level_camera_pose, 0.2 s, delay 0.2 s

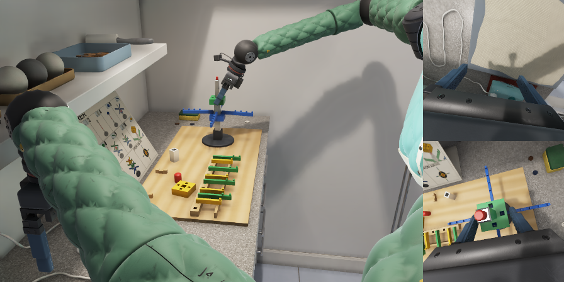R 19 450 1449, -49 87 8, 17 0 98, 68. L -251 398 524, 0 100 0, -14 0 -99, 110. Base. Camera 642, -1 40 92, 100 2 0
R505612612451587508517500598068 L437600381500600500486500401110 B500500500

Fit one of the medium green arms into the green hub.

R508609611
